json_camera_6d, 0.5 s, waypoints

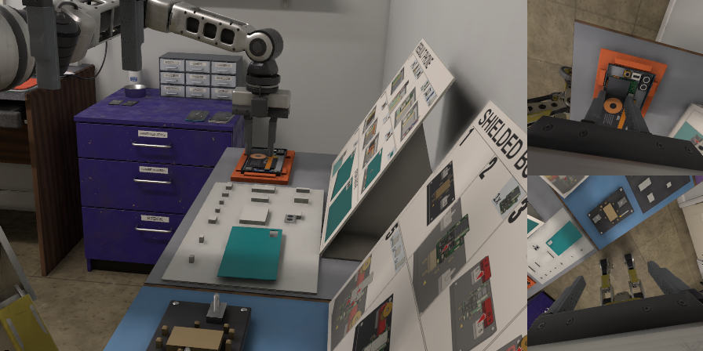R -170 -109 616, -3 94 33, -45 28 -85, 110. L -8 -54 1255, -5 94 33, 99 8 -9, 34. Base. Camera 394, 3 -94 -33
{"right": {"position": [-0.170, -0.109, 0.616], "rotation": [0.891, 0.180, -0.417, -0.453, 0.282, -0.846], "gripper": 0.110}, "left": {"position": [-0.008, -0.054, 1.255], "rotation": [0.115, -0.325, 0.939, 0.992, 0.081, -0.094], "gripper": 0.034}, "base": [0.000, 0.000, 0.000]}

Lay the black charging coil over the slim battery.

{"right": {"position": [-0.170, -0.109, 0.616], "rotation": [0.891, 0.180, -0.417, -0.453, 0.282, -0.846], "gripper": 0.110}, "left": {"position": [-0.008, -0.054, 1.255], "rotation": [0.124, -0.325, 0.938, 0.991, 0.084, -0.102], "gripper": 0.049}, "base": [0.000, 0.000, 0.000]}
